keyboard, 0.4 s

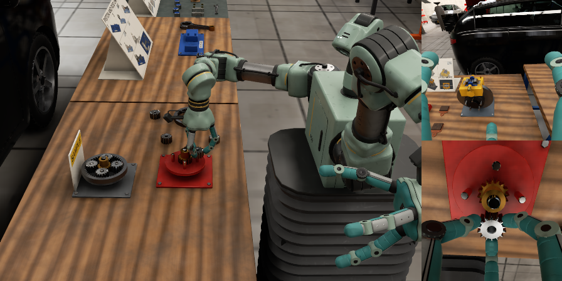R -24 849 1268, -1 100 0, 43 0 90, 31, tips 0 -24 145, 21 12 146, -20 11 145. L 201 493 555, -98 19 -5, -13 -44 89, 142, tips 0 82 147, 71 -41 147, -71 -41 147. Base. Camera 1793, 1 54 84, 100 -2 0

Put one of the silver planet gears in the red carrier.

R> f10 x15 thumb 0 1 -1 index 0 -1 -1
